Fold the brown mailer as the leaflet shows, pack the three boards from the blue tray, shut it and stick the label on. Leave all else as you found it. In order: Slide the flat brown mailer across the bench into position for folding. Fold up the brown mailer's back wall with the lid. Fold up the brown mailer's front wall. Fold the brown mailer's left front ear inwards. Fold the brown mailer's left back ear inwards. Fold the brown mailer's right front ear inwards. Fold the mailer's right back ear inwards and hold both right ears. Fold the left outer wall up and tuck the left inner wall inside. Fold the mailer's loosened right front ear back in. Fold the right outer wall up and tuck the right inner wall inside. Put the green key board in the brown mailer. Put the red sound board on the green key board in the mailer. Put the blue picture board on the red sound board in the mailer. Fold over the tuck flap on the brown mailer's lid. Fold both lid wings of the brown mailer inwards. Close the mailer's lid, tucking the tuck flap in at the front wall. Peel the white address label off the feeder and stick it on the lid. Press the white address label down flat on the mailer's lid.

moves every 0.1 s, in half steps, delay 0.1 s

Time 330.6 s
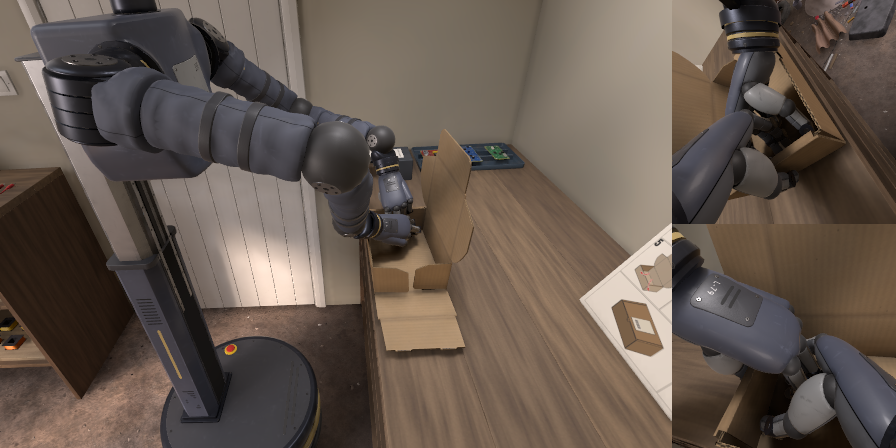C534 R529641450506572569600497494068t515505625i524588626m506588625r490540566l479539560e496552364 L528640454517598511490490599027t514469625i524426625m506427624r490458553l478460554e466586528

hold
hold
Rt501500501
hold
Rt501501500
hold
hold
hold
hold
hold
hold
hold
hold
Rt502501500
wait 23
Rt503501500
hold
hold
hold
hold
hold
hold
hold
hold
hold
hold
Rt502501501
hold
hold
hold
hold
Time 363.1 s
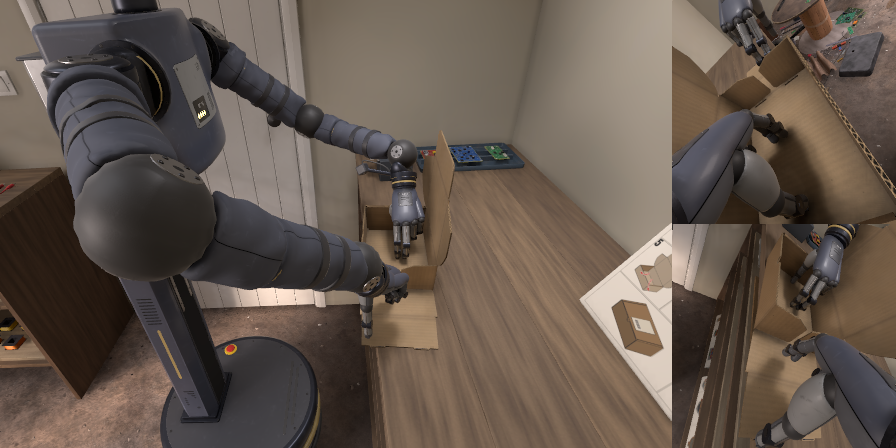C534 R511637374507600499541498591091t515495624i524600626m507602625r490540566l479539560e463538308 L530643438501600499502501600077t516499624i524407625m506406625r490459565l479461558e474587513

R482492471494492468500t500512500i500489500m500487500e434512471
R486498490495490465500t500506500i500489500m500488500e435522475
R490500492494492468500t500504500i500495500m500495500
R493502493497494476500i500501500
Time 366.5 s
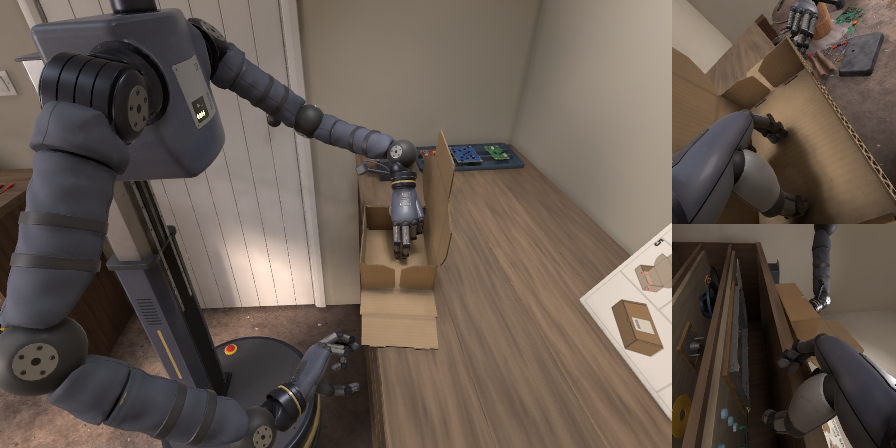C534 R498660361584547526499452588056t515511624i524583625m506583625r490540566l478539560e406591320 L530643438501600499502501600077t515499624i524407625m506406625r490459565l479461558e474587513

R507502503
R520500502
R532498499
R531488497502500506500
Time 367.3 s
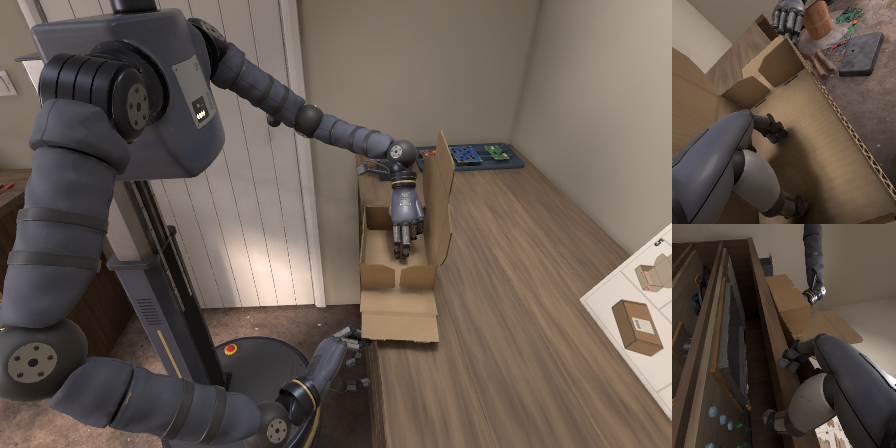C534 R504652359580553529504448585056t515511624i524583625m507583625r490540566l478539560e410586315 L530643438501600499502501600077t515499624i524407625m506406625r490459565l479461558e474587513

R514446503512498526500
R518446510514498529500
R519446514515496531500
R523450518514496529500m499501501
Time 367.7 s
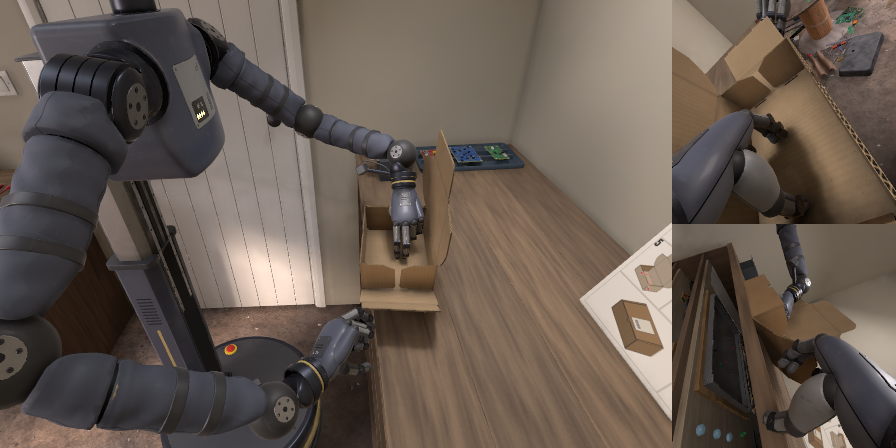C534 R506641361566565536514441580056t515511624i524583625m507582625r490540566l478539560e414575306 L530643438501600499502501600077t515499624i524407625m506406625r490459565l479461558e474587513

R526454526511496529500
R526456531510494527500
R529458531509494525500
R531462535508494524500
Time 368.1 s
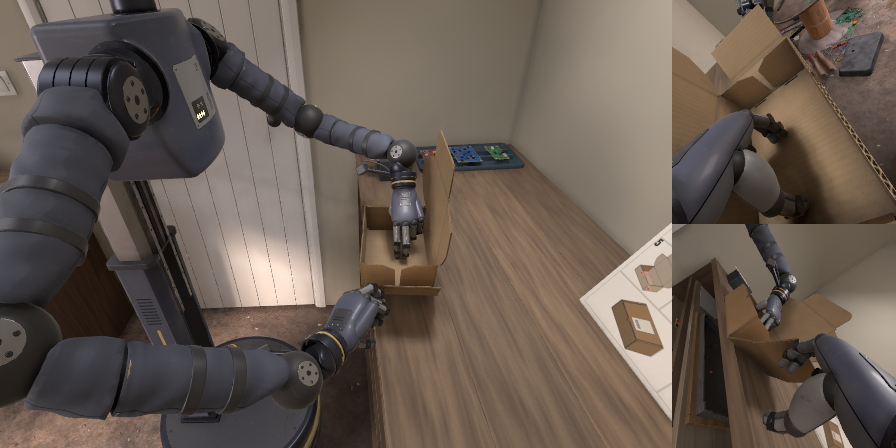C534 R509632366553573543522439576056t515511624i524583625m506583626r490540566l478539560e420569303 L530643438501600499502501600077t515499624i524407625m506406625r490459565l479461558e474587513

R530464540505492523500m500501499
R531468542501490521500
R532472546500490519500
R531478549499488517500
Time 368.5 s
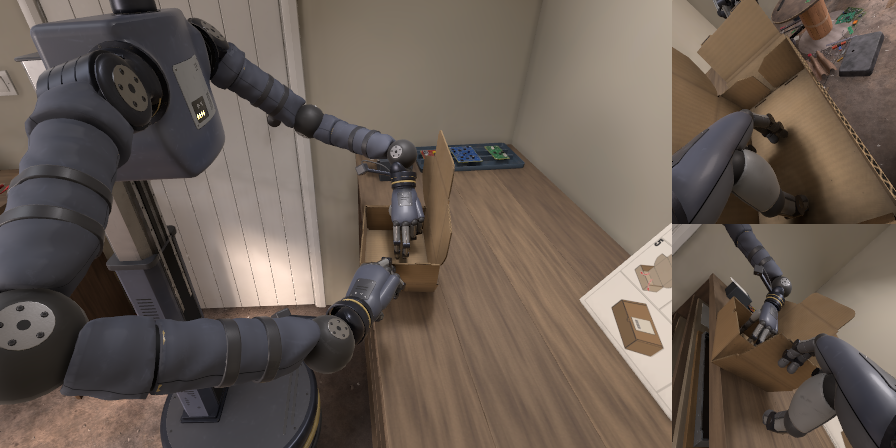C534 R515623376536579549527441576056t515511624i524583625m506583625r490540566l478539560e432564302 L530643438501600499502501600077t515499624i524407625m506406625r490459565l479461558e474587513

R529484550496486517500
R529490553494482513500
R528496556494480509500
R524506556492480505500
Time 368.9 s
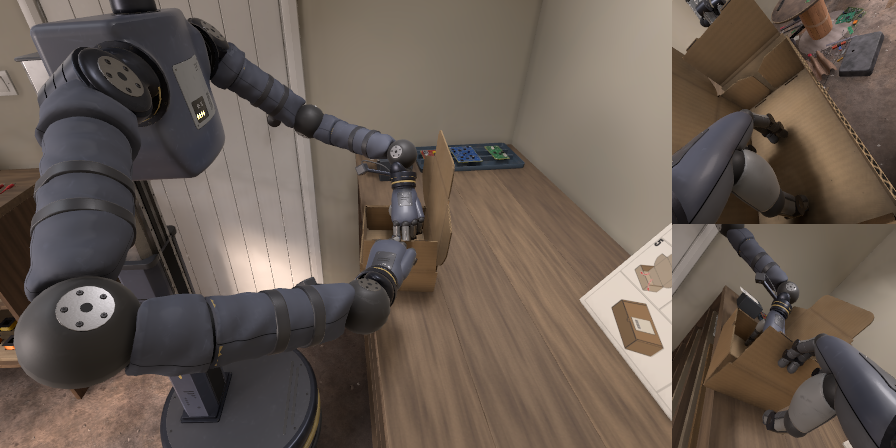C534 R519621386524583550523445580056t515511624i524582625m506583625r490540566l478539560e441564305 L530643438501600499502501600077t515499624i524407625m506406625r490459565l479461558e474587513

R522514554489480502500i500501500
R519522552490484499500
R515528550491488496500m500499500
R513532544491492496500i500504500
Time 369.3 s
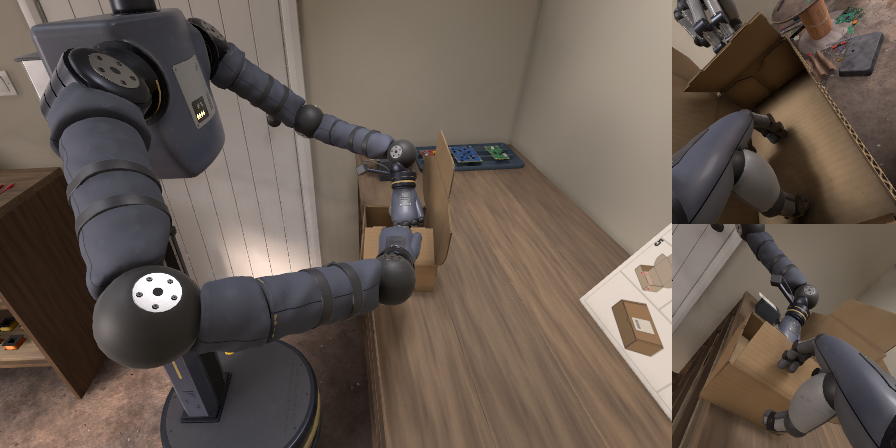C534 R522624397517587547512451586055t515511624i523580625m506584625r490540566l478539560e453567311 L530643438502600499502501600077t515499624i524407625m506406625r490459565l479461558e474587513

R512532537492496498500i500505500
R509532530488498500500
R508526524488500500500i501502500
R507516515
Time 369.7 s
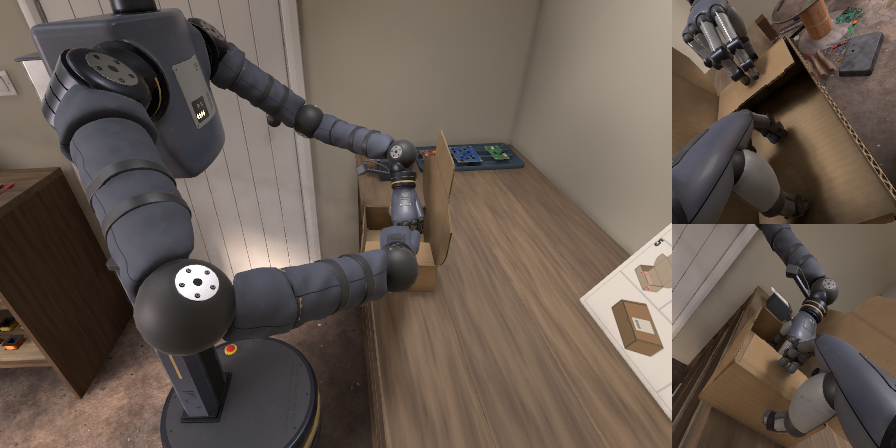C534 R523630404517590540508458590057t515511624i524584625m506583625r490540566l478539560e460569316 L530643438501600499502501600077t515499624i524407625m506406625r490459565l479461558e474587513

hold
R506504501498500501500i500499501m500501501
hold
Ri499498500
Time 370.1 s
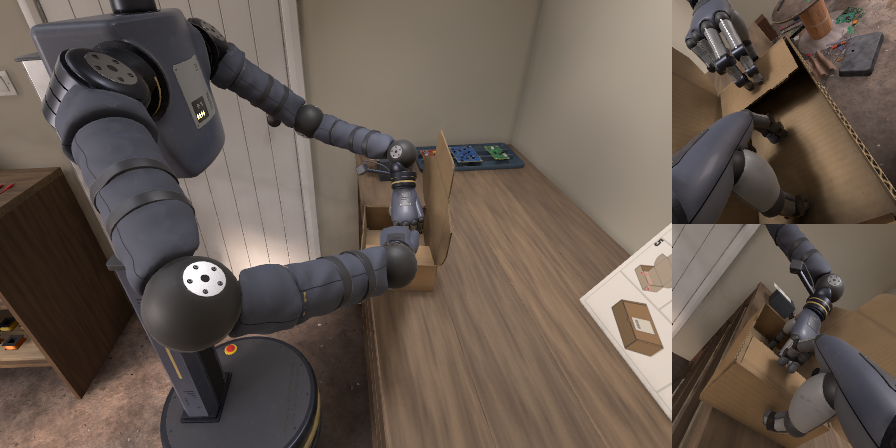C534 R523630404517590539509459591058t515511624i524585626m506583625r490540566l478539560e460569317 L530643438501600499502501600077t515499624i524407625m506406625r490459565l479461558e474587513

R505508504498500501500t500504500i499501500
R508518505489502502500t500505500
R509528506481502503500i500501500
R508526505481502503500t500504500i500501500
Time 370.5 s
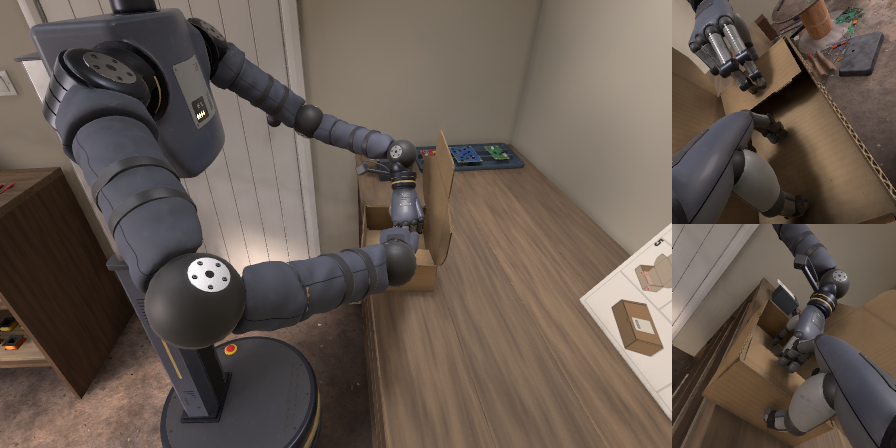C534 R523633405516592535510464593055t515514624i523585626m506584626r490540566l478539560e461568317 L530643438502600499502501600077t515499624i524407625m506406625r490459565l479461558e474587513

R506518501482502502500t501506499i500497500m500496499r500500499l501500499
R506514498485502502500m500495499r500500498l501501498
R505512497488502503500i500495500m500494499r500500497
R505510497488502503500t500503500i500495500l500500498
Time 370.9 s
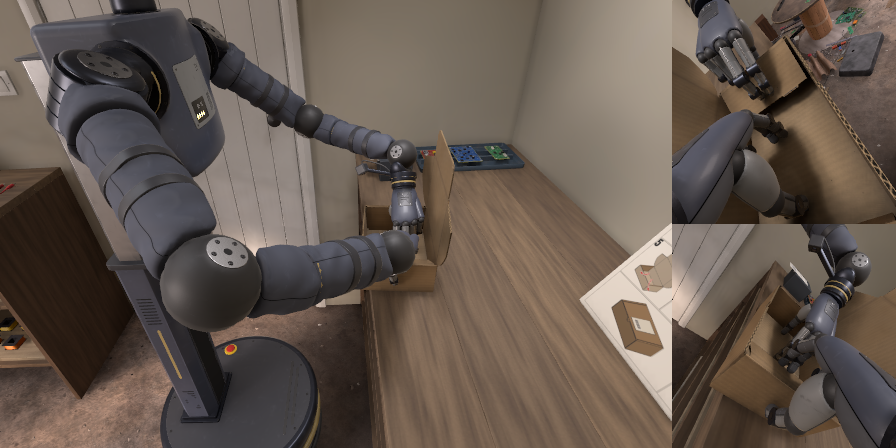C534 R523636404515596522511476596049t515519624i523584626m506582625r490540565l479540558e467563318 L530643438501600499502501600077t515499624i524407625m506406625r490459565l479461558e474587513

R505508497487502501500t500503500m500494499r500500498
R506506494488502500500t500504500m500495500l500500499
R506506494489502502500t500504500
R506504494488502503500i500496500m500495500
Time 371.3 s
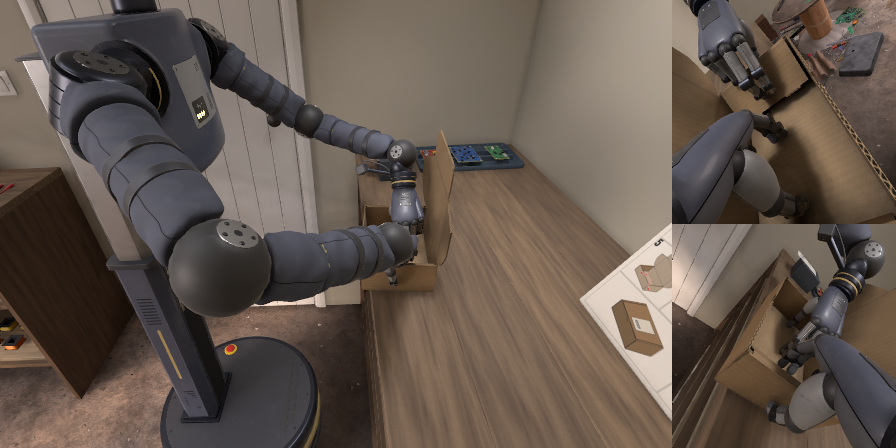C534 R523637403515598515513483598043t515522624i524582626m506580625r490540563l479539557e469560319 L530643438501600499502501600077t515499624i524407625m506406625r490459565l479461558e474587513

R505502497487502501500t500503499i500496499m500494499
R506502498488502500500i500495499
R506502498492500503500t500502500m500494499
R506502498497500502500
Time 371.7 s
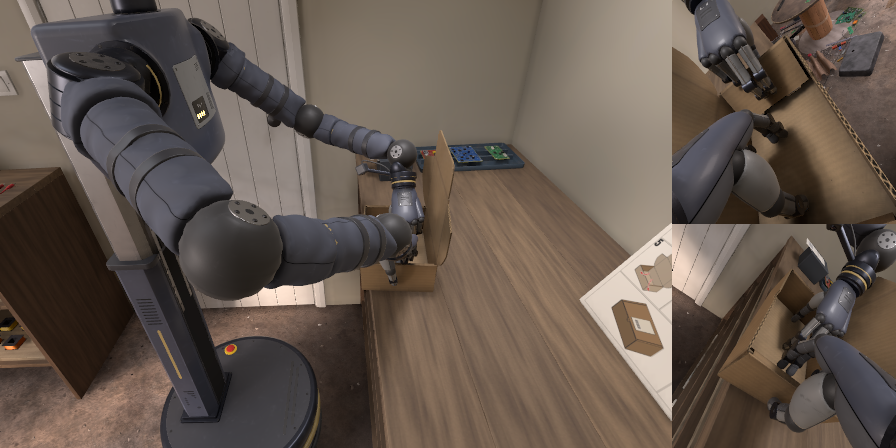C534 R523636402514599506514492599037t516526623i524579625m506578625r490540563l479540557e473555320 L530643438501600499502501600077t515499624i524407625m506406625r490459565l479461558e474587513

Rt500502500i500497500
Rt500502500i500497500m500495499
R506504501t500502500i500497500m500495499 L506504501500500500500
Ri500496500m500495499
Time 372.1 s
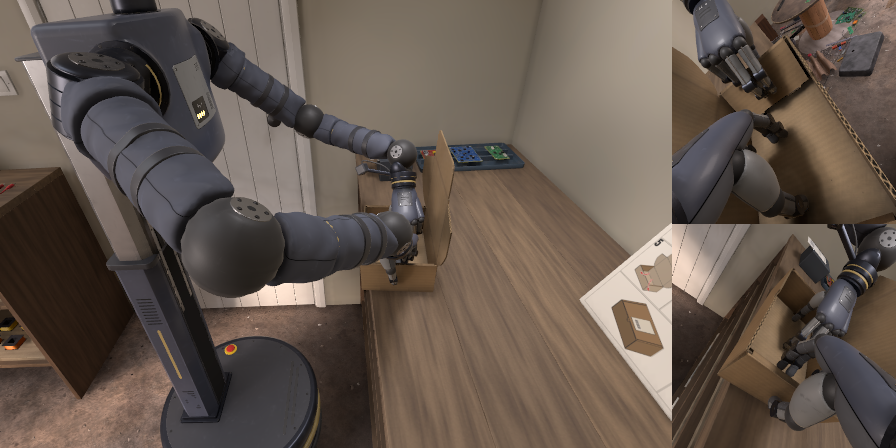C534 R523637402514599505514493599034t516527623i524577625m506576625r490540563l479540557e473555320 L530643438502600500502500600077t515499624i524407625m506406625r490459565l479461558e474587513

Rt500502500m500495500
Rt500505499l500500499
Rt500507499i499497500m500495500r500501499
R502502499t500508498i499496499m500494498 L497508502
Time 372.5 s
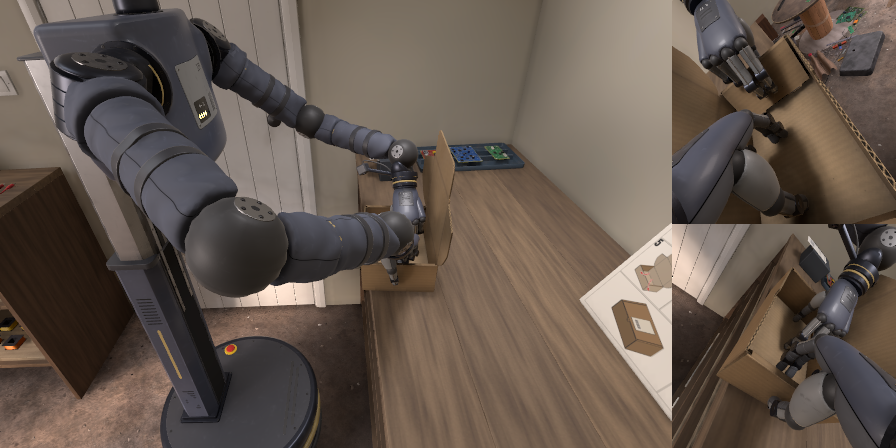C534 R523637402514599505514493599032t516527624i524575625m507574626r490540563l479540556e473555320 L531643438502600499502501600076t515499624i524407625m506407625r490459565l479461558e474587513

R498500497493500500500t501509498i499495499m499493498r500501499 L489526509499502503500
R496498493488502500500t501510497i500495499m499493498r500500499l500501499 L484540515499502506500
R498498497491502501500t501509498i500495500m500493499r500500498 L485542517
R502500499t501508498i500494500m500492498 L489542516t503500501
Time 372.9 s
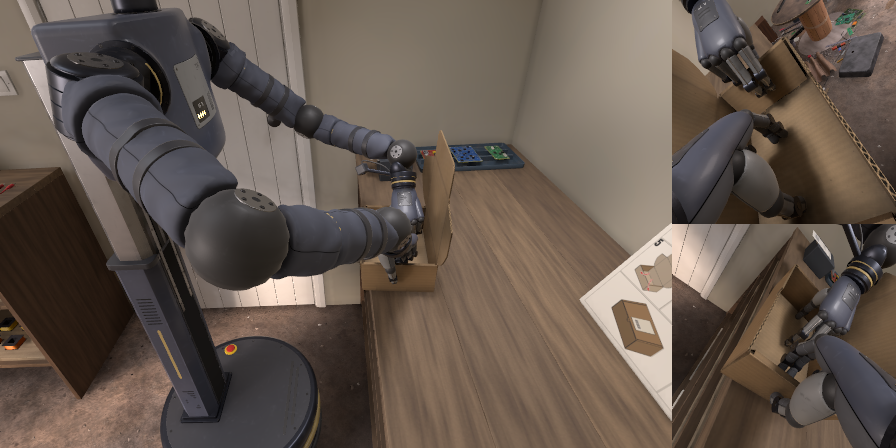C534 R522636401514599500515498599022t516534622i523571625m506571625r490541561l478540555e474552320 L530643438502600499503501600077t511498623i524407625m505406625r490459565l479461558e474587513

R504502500498500501500t501508498i500494499m500491497l501500499
Rt501510497i499493498m500491497
Rt501511497i499494499m500491498r500500499
Ri499494499l500500499
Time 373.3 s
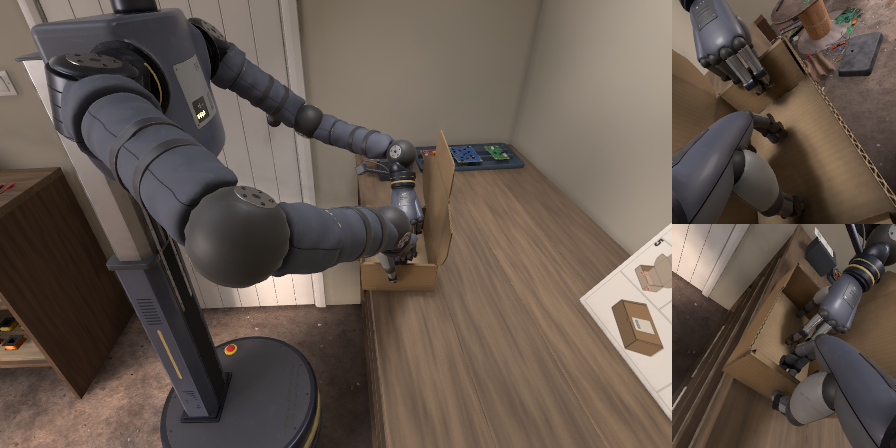C534 R522636401514599499515499599017t516536622i523569624m506568624r490541560l479540554e474552320 L530643438502600499503501600076t511498624i524407625m506406625r490459565l479461558e474587513

Rt501513496i500493499m499490497r499501499
Rt501515495i500491498m499488496r499501499
Rt499504502i498495501m498493501
Rt498505502m498488495l500500499
Rt497505502m498488495r500500499
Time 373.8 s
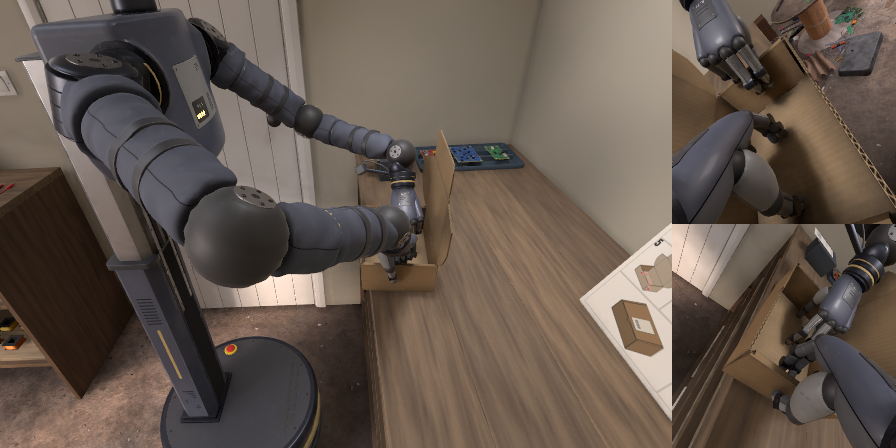C534 R522636401514599499515499599017t515535624i523567625m506567626r490542559l478541554e474552320 L530643438502600499503501600076t511498624i524407625m506406625r490459565l479461558e474587513

Rt498508500i500495499m499489495
Rt500515496i500495499
Rt500514496
Rt498506498i499495500
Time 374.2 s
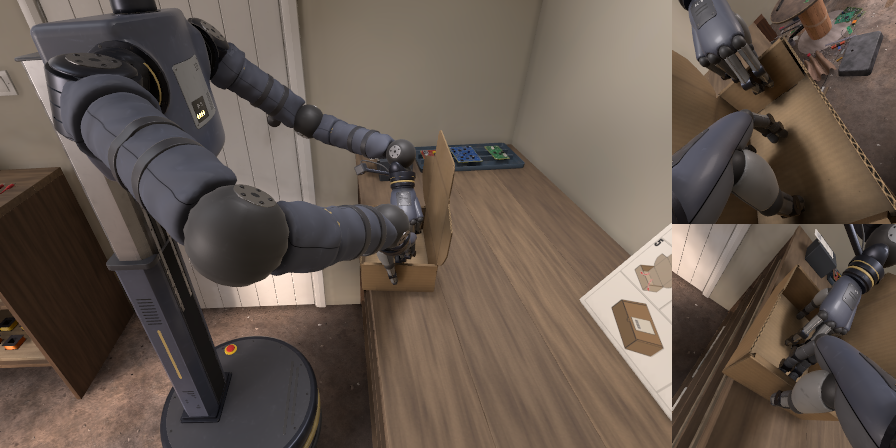C534 R522636401514599499515499599016t513534627i522566626m503565625r490542558l478540553e474552320 L530643439502600499503501600076t511498624i524407625m506406625r490459565l479461558e474587513

Rt497503498
hold
Rt499507497
Rt499510496
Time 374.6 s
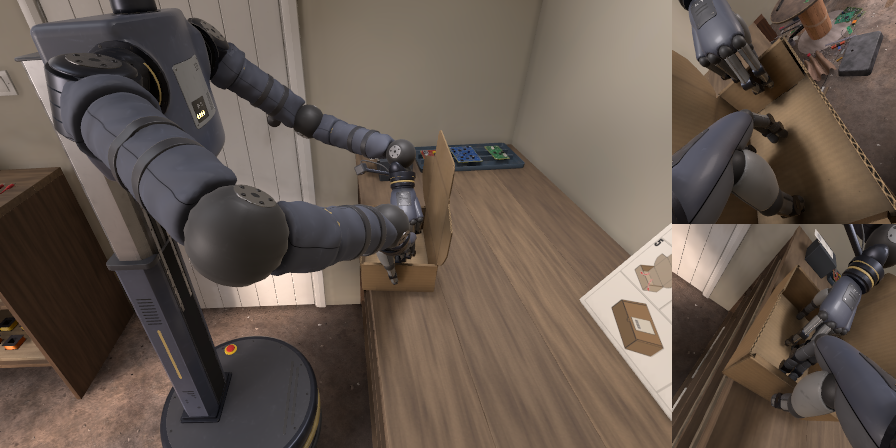C534 R522636401514599499515499599017t512532626i521565627m503564625r490542558l478540553e474552320 L530643439502600499503501600076t511497624i524407625m506406625r490459565l479461558e474587513

Rt500513496
Rt500517495
Rt501522493 L492536514t504496501i500505500m501507500
Rt501523492 L495514510t505486501i499510500m501512500r500500499l500500499
L496488505498498504500t505475499i499515500m500517499r500500497l501500498
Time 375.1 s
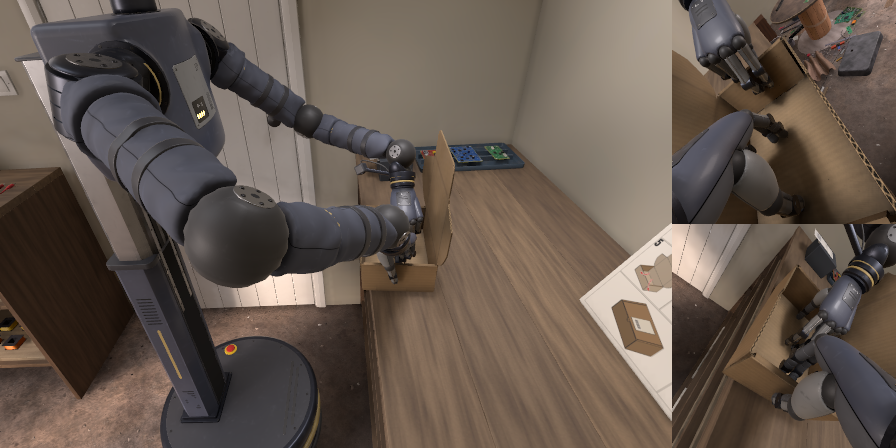C534 R522636401514599500515498599016t512535625i521566627m503565625r490542558l478540553e474552320 L530643439501600499503501600073t510496624i524409625m506407625r490459565l479461558e474587514

L499464498494488506500t506469497i499517500m500517498l501499497
L503446493489476509500t503477495i500512499m500512498r500500497
L501458494482458516500t500517501i501493500m500493502r500500502l500500502
R500504500 L500476496480452520500m500489502r499499503l500501503
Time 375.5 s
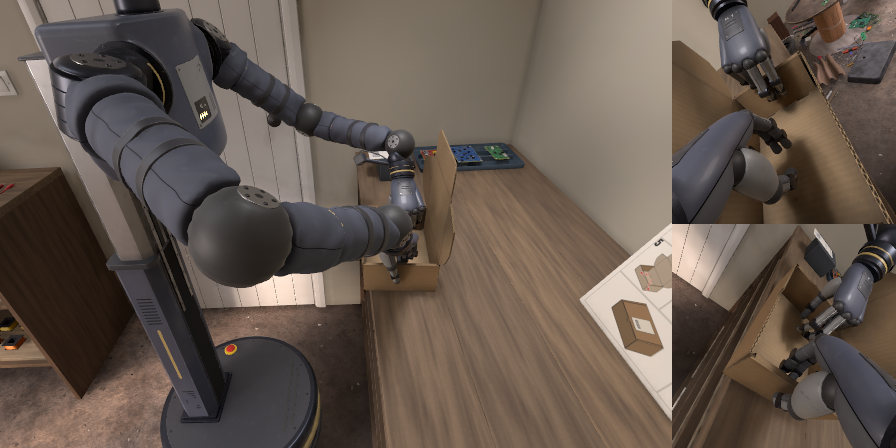C534 R523636401514599500515498599016t511535625i521566627m503566625r490542558l478540553e474552320 L529635438494599492484507598029t516469622i523425625m506425624r491459562l479460556e472587518

L500492500487472513500
Lr500500502l500500502
hold
R500500500500500500500
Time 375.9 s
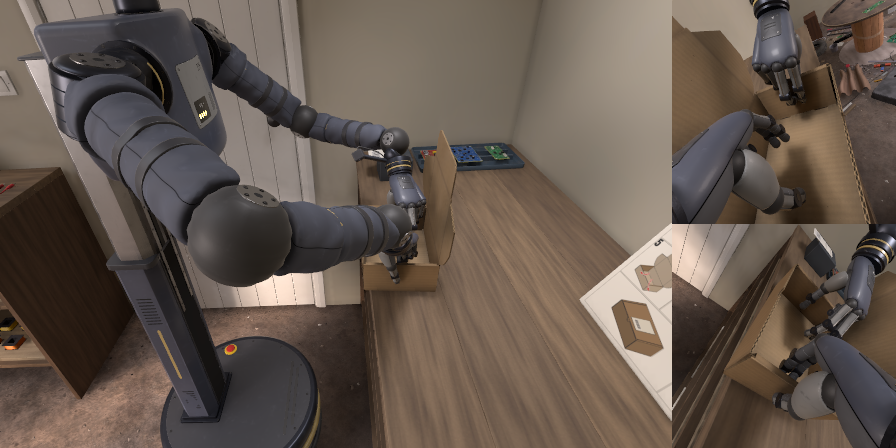C534 R523636401514599500515498599016t511535625i521566627m503566625r490542558l478540553e474552320 L529633438490598485472512595062t515492625i524415625m506415625r490459565l479461559e469589519

hold
hold
hold
hold
L499496498494486506500
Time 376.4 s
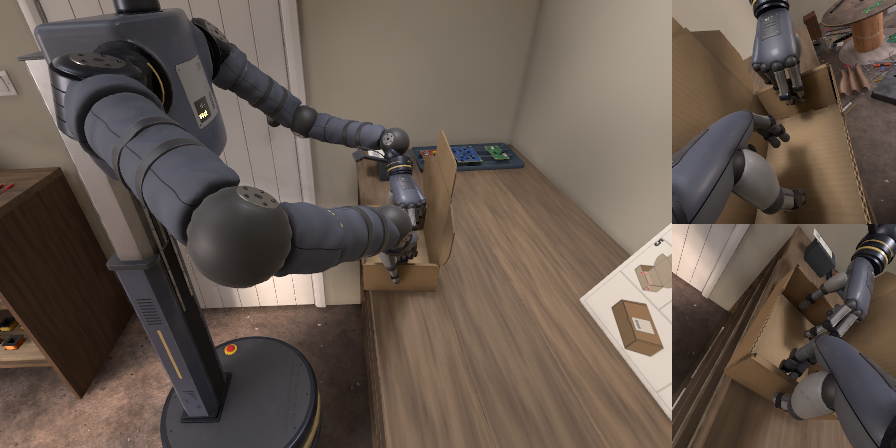C534 R523636401514599500515498599016t511535625i521566627m503566625r490542558l478540553e474552320 L529633438490598485472512595062t515492625i524415625m506414625r490459566l479461560e469589519

R500502500 L499494498490472511500
L497494499489468512500
R500502500 L497492499487468513500
L499494498487468513500
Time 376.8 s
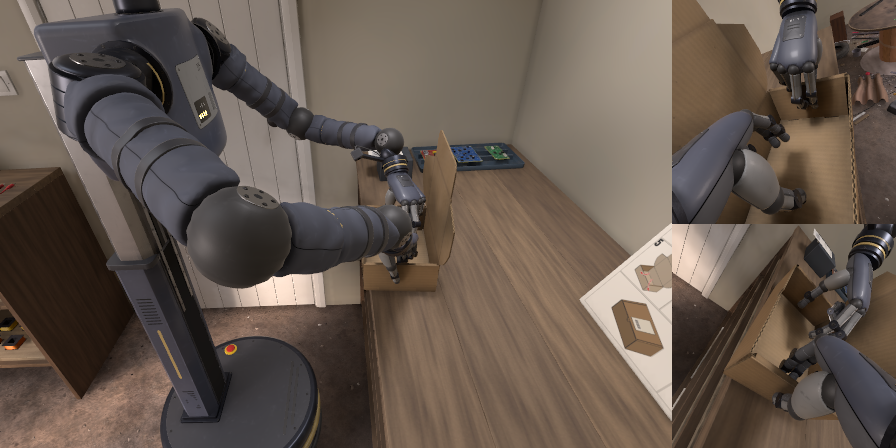C534 R523636401514599500515498599016t511535625i521566627m503566625r490542558l478540553e474552320 L528632437486596474450516585062t515492625i524415625m506414625r490459566l479461560e465591522

R500504500497500499500 L498494497486470511500
L498494497486470511500
L497494499487466513500
L498498497483456518500
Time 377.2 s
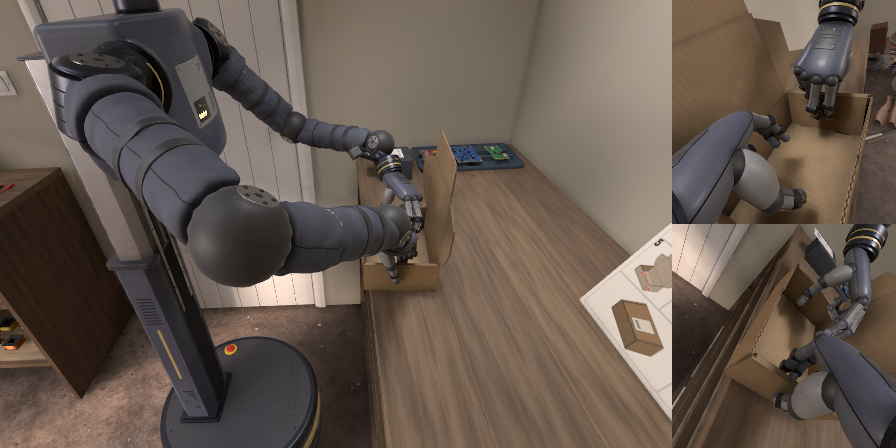C534 R523636401514599499515499599016t511535625i521566627m503566625r490542558l478540553e474551320 L528630436485591462432518571062t515492625i524415625m506414625r490459566l479461560e460594523

L495502492477446524500
L493504488474440526500
L494508487476438525500
L494514475477442524500
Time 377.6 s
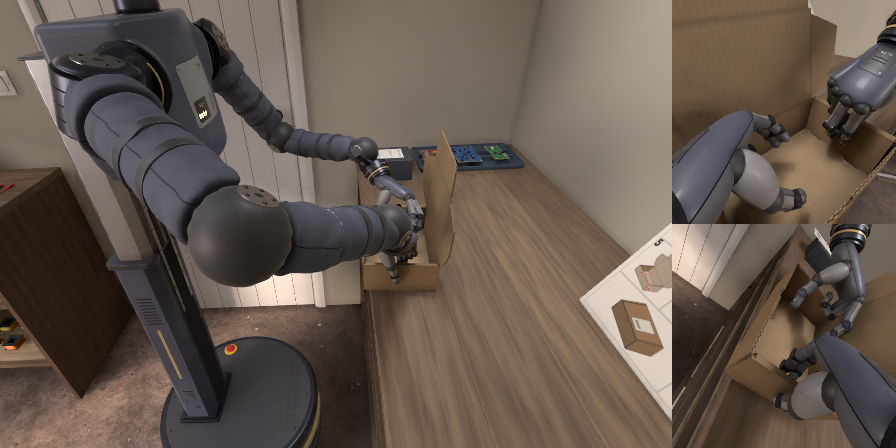C534 R523636401514599499515499599016t511535625i521566627m503566625r490542558l478540553e474551320 L527630433490581442407513535062t515492625i524415625m506414625r490459566l479461560e450601522

L494522461479448523500
L494530445487466513500
L495536432496486505500e488518436
L496538429e512506455
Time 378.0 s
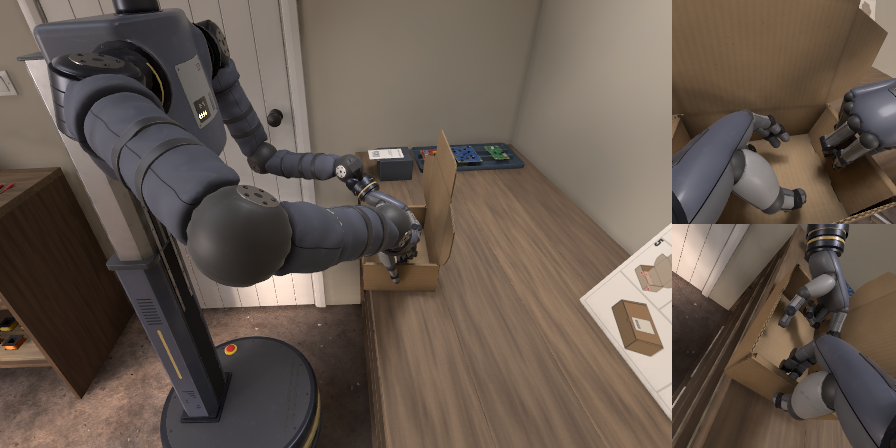C534 R523636401515599499515499599016t511535625i521566627m503566625r490542558l478540553e474551320 L526635423500572431400503503062t515492625i524415625m506414625r490459566l479461560e437610507

L498534433
L496524446
L496514460
L496506472
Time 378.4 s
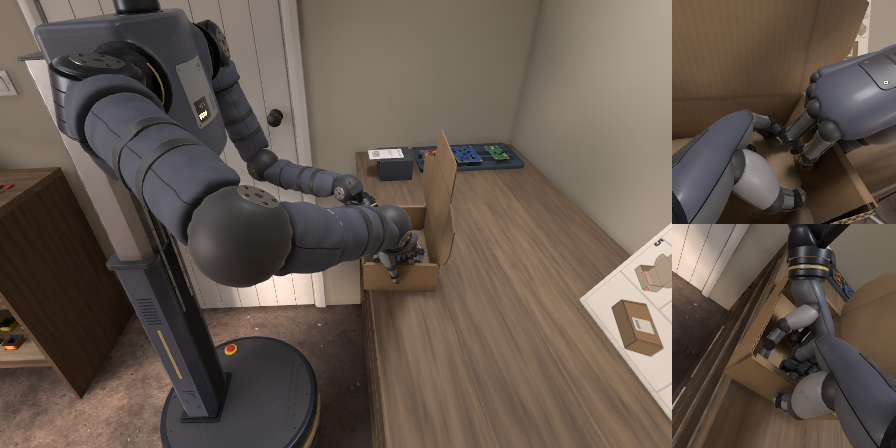C534 R523636401515599499515499599016t511535625i521566627m503565625r490542558l478540553e474552320 L525641409500572431400503503062t514492625i524415625m506414625r490459566l479461560e439612495

L498504478
Rt500510497 L497504476
Rt502515496 L496504472t503499500i501499500
Rt504523493 L494506468t504499500
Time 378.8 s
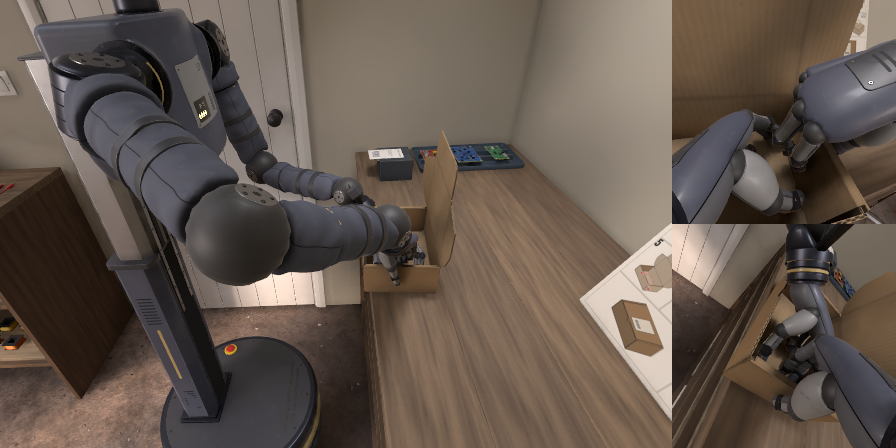C534 R523636400514599498515500599016t510530626i521562627m503561624r490542558l478540553e474551320 L526641407500573431400503503062t512493624i522415625m506414625r490459566l479461560e439612492

Rt504523494i500497500m500493497 L494506468t505499500i502499500
R501502509m500493497 L494506468498502501500
Rt504523494m500493496 L494506468t506499500
L496506474t507499501i503499501
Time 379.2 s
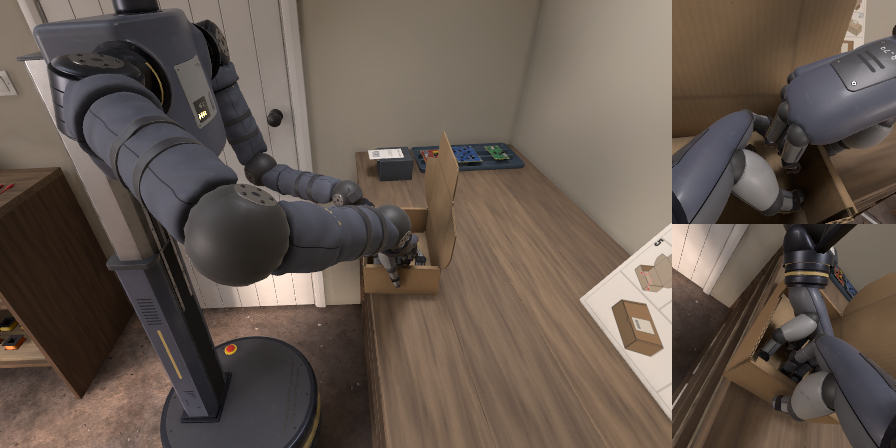C534 R523636400514599498515500599008t511533626i521560627m503554621r490542558l478540553e474551320 L525641403500572431400503503062t513492624i523414625m506414625r490459566l479461560e439612489

Rt502509498m500496498 Li503500501
Rt504515496m501495497 Lt507499501
Rt505519494m501494496 Lt508500500i503500500
Rt506524493m501494496 Lt508500500i503500500
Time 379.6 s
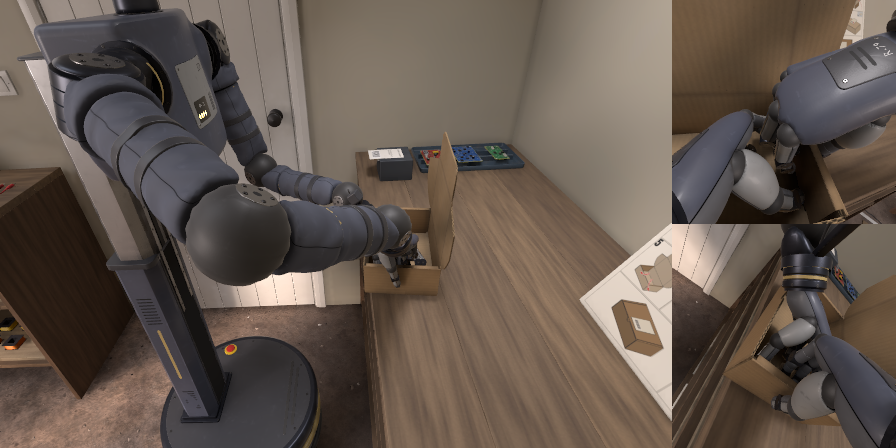C534 R523636400514599498515500599010t511531626i521559627m503551619r490542558l478540553e474551320 L525641403500572431400503503062t513491624i523414626m506414625r490459566l479461560e439612488

Rt507526492m501494496
R501500509503500501500t504508498i502495499m501501501r500498508l501499507 Lt508500501
R502500506503504501500i503491499m504513507 L497500492t508500501
R503502501503506501500 L499500498t509500501
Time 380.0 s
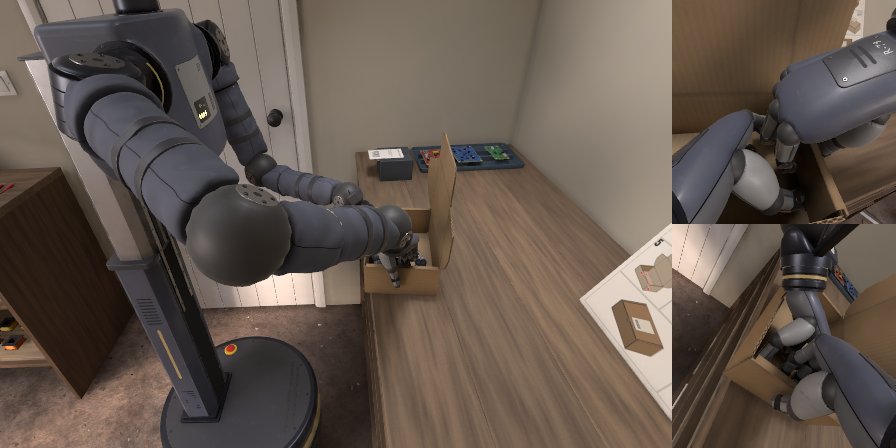C534 R523636400514599498516500599010t512529626i523555626m503554621r490540564l479539558e474551320 L525642403499572431400502503062t514491625i525414626m506414625r490459566l479461560e439612489

R502510499500504500500t503514497i500498499m503508504r500500501l500500501
R498518501500502500500t503514497r500501498l500500498 Li500501500
R499524503r500501498 Li499501500
R498530504r500500498l501500497 Li498501500
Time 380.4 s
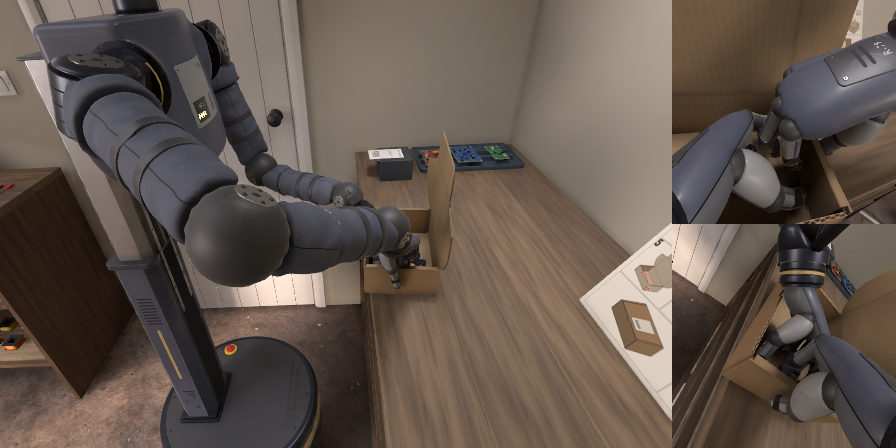C534 R524637399515599497518500598012t513530626i523553625m506562625r490542562l478539558e474552320 L525642403499572431400503504061t516490625i526415626m506414625r490459566l479461560e439612489

R497532502495502503500l501501498 L502498496t506502500
R497534502490502504500r500499501 Lt506502499
R495536503489502505500l500500499
R494536502490502506500 Lt505502499
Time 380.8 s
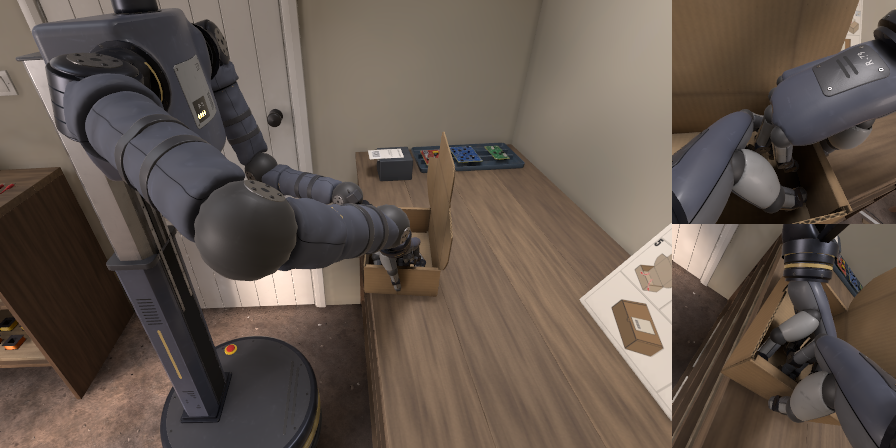C534 R524639400515598491520506598013t514529626i523553625m506562625r489542556l479540555e477551323 L525642403499572431400503504061t516491624i524415626m506414625r490459566l479461560e439612489

R494532502494502506500 Lt505502500
hold
R493528500500500504500
Lt504502500
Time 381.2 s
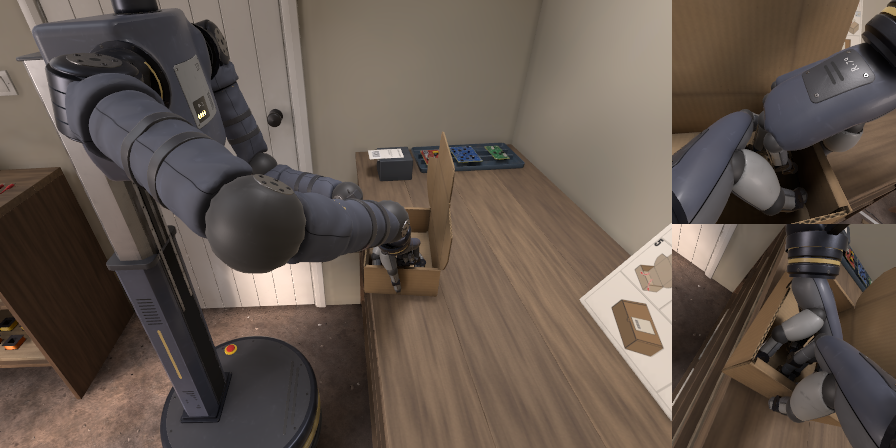C534 R524640400514598487520510597014t513529626i523553625m506562625r489542555l478540555e478551324 L525641403499572431400503504062t516492624i524415626m506414625r490459566l479461560e439612489

L502500496
hold
R494524499t502517496i500499499m500498499 Lt504502501
R497514499t503526493i499495498m500494498r501499505 L501498494t503502501
R504506500t504536487i498491496m500490496r501500504l501501499 L500496493
R516504499t505538485i498490496m499491496r500500502l501501498e507498507 L512498493
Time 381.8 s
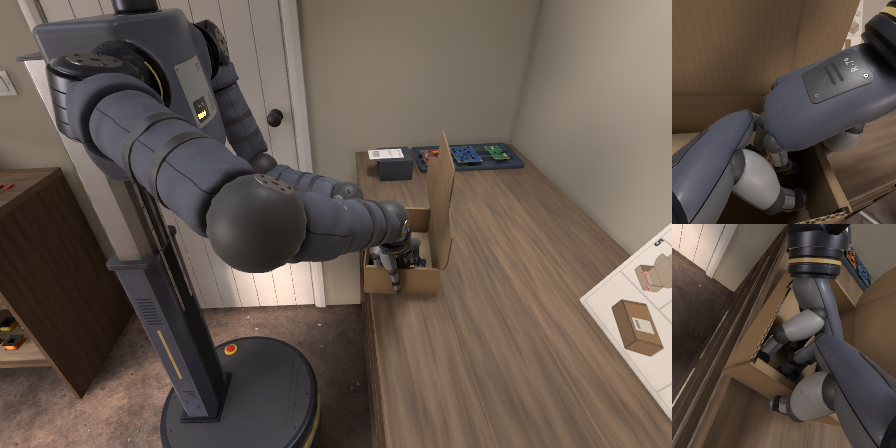C534 R524639399514598486520511597009t514530626i523550624m506558623r490542556l478540555e478551324 L525641403499572431400503504062t515492625i524415626m506414625r490459566l479461560e439612489

R531504500r500500501e510500512 L527500490
R542506499504502502500i498491496l500501498e513504518 L539500490
R548504498i498491495e511510517 L546500490498502501500t505502500
R554504496503502501500r499500501l500501498e509514518 L551500487
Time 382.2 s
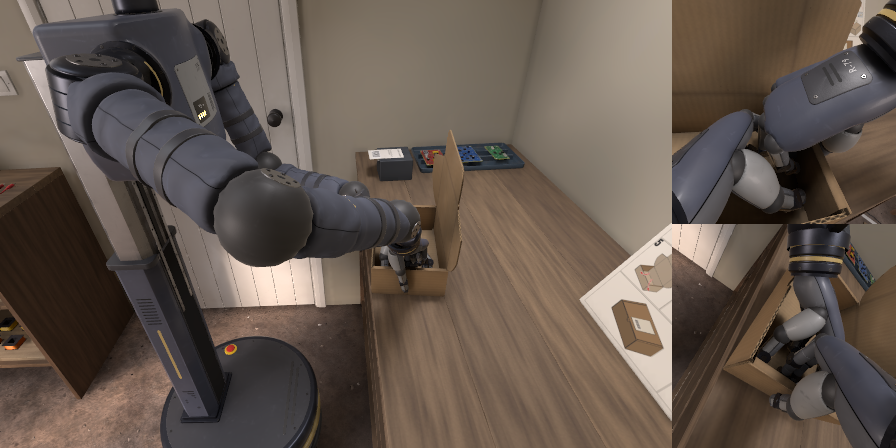C534 R529639398513598486520511597004t514532626i523550624m505552621r490544555l478541553e480550326 L530641402499573431400503504062t514492625i524415626m506414625r490459566l479461560e444611487

R556504495e512516523 L554500487
R556504495504504502500 L553500486i500499500
R557504497t504535485r500499500 L554500487497502499500t506501499e557470493
R554504496 L552502489e561466499
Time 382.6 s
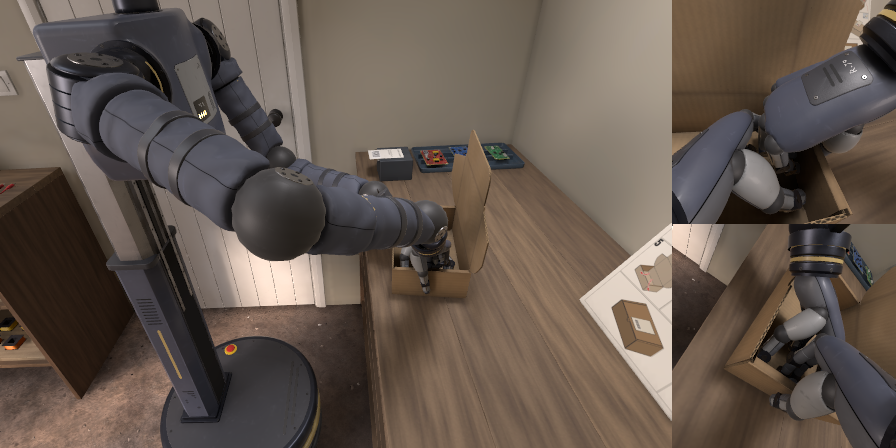C534 R540639397513598486521511597004t514532626i523551623m505552621r490544555l478542551e482552330 L541641400498573431400502505062t514492625i523415626m506414625r490459566l479461560e455605485

R553504497503502501500 L550502490e554466492
R547504499 L543500489t506501500e546468490
R537504498 L533498493e539470499
R520504502504502500500 L523490514498502501500t506500501i501500500e525480517
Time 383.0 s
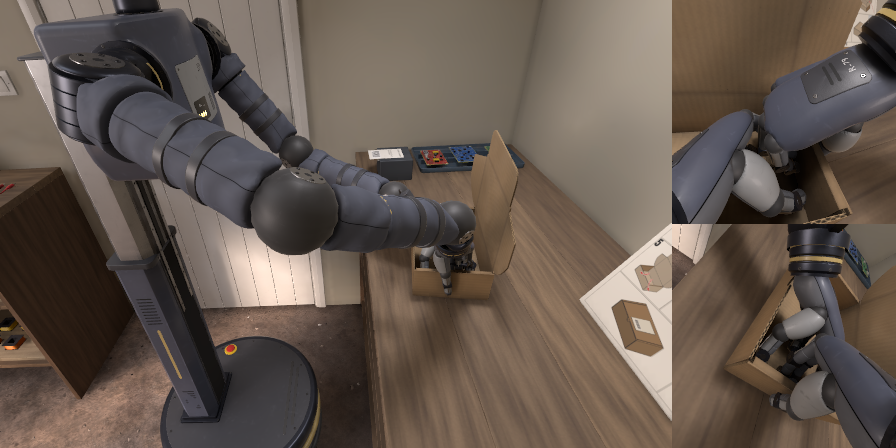C534 R551639395512598485522512597004t514532626i523551624m505552621r490544555l478542551e485555336 L552641399497572431400502506063t514493624i523414625m506414625r490459566l479461560e467598484

L516480537e512490535
Ri498489495 L513476551499502498500t505500501
Rt503532486 L511476552499504498500t497499500
L513476551t495499500
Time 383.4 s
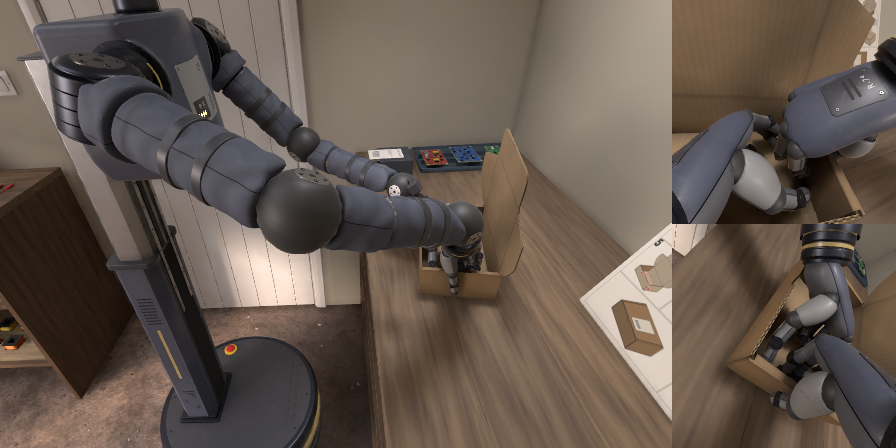C534 R553639395513598486523511597003t515534625i524552624m505553621r490544555l478542551e486556337 L556637406496572431400503508063t521493625i524414625m506414625r490459566l479461560e471594493

R502504499 L514478545498504501500
L508486528
hold
hold
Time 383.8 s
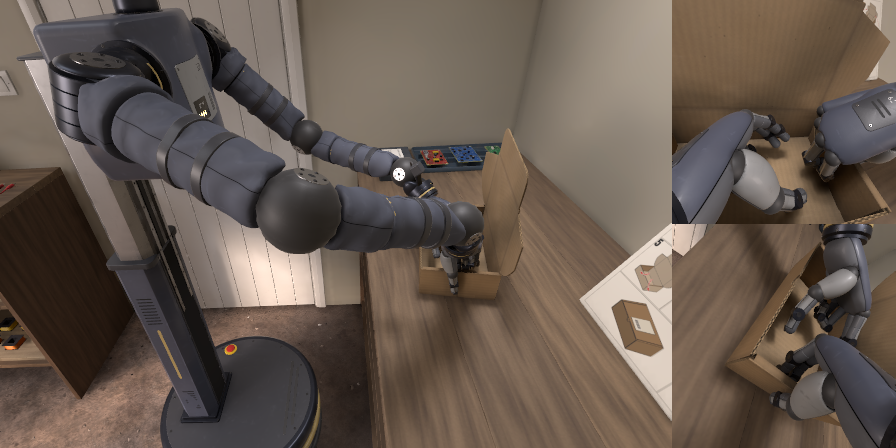C534 R554639395513598487523510597003t515534625i524552624m505553621r490544555l478542551e486556337 L558633414495572431401503510062t516492624i524414625m506414625r490459566l479461560e472593498

hold
Rt502532486i496487494
hold
L500498500
hold
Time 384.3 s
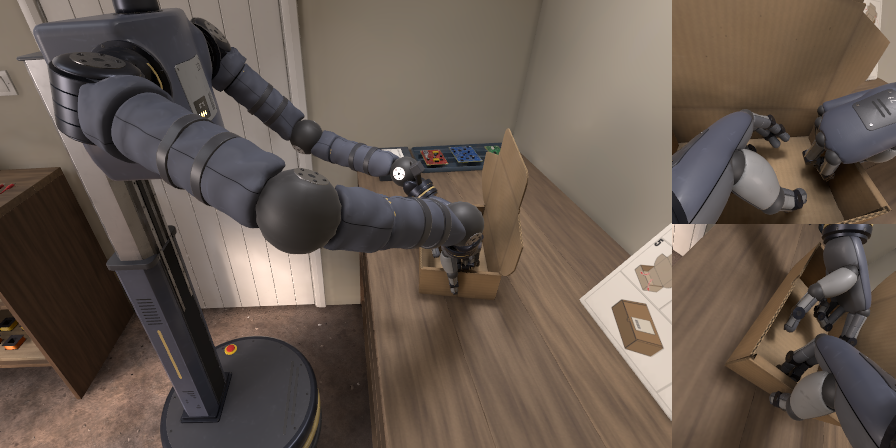C534 R554639395513598487523510597003t515534625i524552624m505553621r490544555l478542551e486556337 L557633414494572431401502510062t515492624i524414625m506414625r490459566l479461560e472593498

L500500500
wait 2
Rt498513495i500502499m500507501r500499504l501499504
Rt496490499i500505500m501506499r500499505
Rt498491498i499506500m501506499l501499504
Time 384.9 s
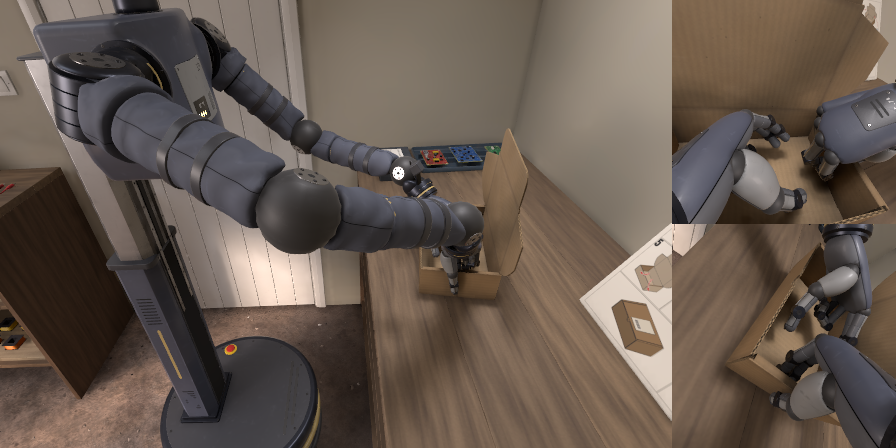C534 R554639395513598487523510597006t515534625i525554624m505556621r490543555l478541553e486556337 L557633414494572431401502510062t515492624i524414625m506414625r490459566l479461560e472593498

Rt499489499i499506500m501506499r499499505l500499505
Rt498485499i501505500m500507501r498499505l500499505
Rt497489500i502505500m500508502r498499506l500500505 L502502499
Rt497494500i503506500m500509502l500500505
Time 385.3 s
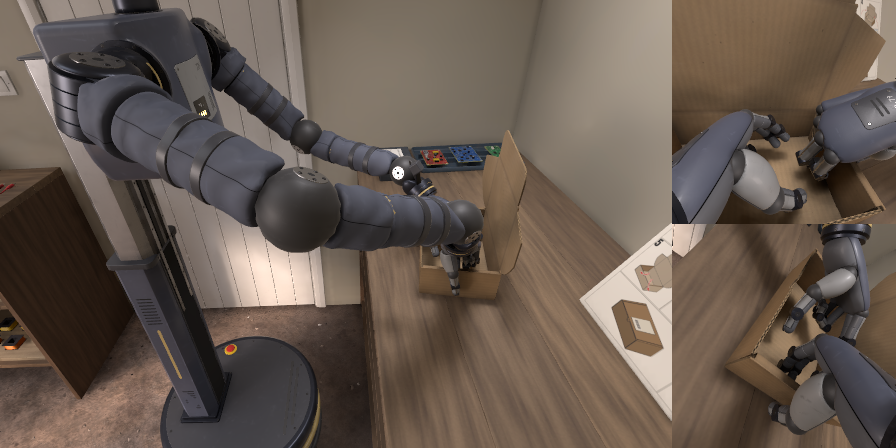C534 R554639396513598487523510597031t511517624i525561624m506565621r488543558l478540559e486556337 L557632414495572431401503510062t515492624i524414625m506414625r490459566l479461560e472593498

Rt498500500i502506500m500507501r498500506l500500505
R501512494i502507500r499500506l500501505
Rm500502500l501501505
Rr501500506l501502505
